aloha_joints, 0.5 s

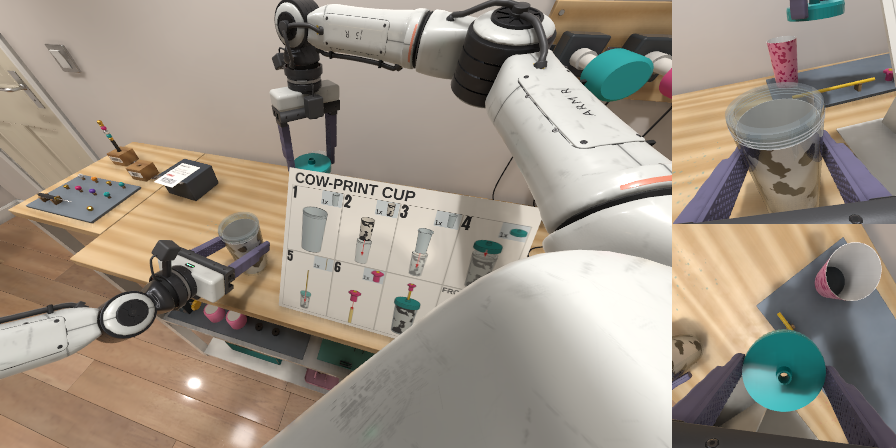R joints 108 34 -106 62 -75 93 -149, 582 -288 1040, 0 -1 -100, -8 -100 1, 91. L joints 91 22 -127 96 135 20 139, 549 -87 919, 48 -79 -37, -85 -52 0, 78. Torso joints 379. Base. Head -35 46. Camera 136 -46 1349, 57 -40 -72, -57 -82 0
[1.585, 0.391, -2.215, 1.683, 2.363, 0.355, 2.426, 0.61, 1.886, 0.601, -1.843, 1.088, -1.307, 1.616, -2.601, 0.71, 0.379, 0.000, 0.000, 0.000, -0.610, 0.798]

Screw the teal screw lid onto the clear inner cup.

[1.586, 0.391, -2.216, 1.684, 2.365, 0.355, 2.425, 0.43, 1.904, 0.342, -1.804, 1.030, -1.241, 1.628, -2.624, 0.54, 0.379, 0.000, 0.000, 0.001, -0.610, 0.798]
